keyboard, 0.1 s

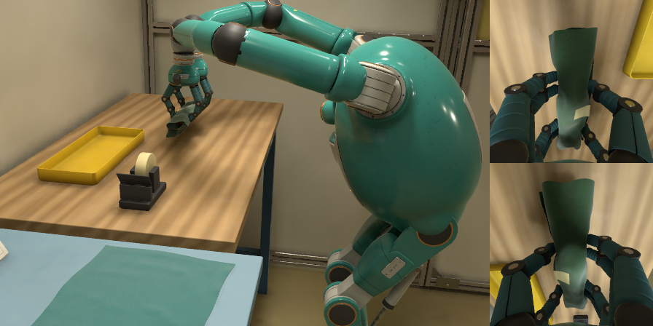R -147 409 1550, -1 100 -1, 98 0 -18, 39, tips 0 -29 145, 12 27 147, -12 27 146. L -164 411 1451, -1 100 -1, -98 -1 19, 39, tips 0 31 146, 12 -25 147, -12 -25 148. Base. Camera 1364, 1 36 93, 100 -3 0

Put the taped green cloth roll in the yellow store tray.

R> x15 L> x15 B 1 1 0.0
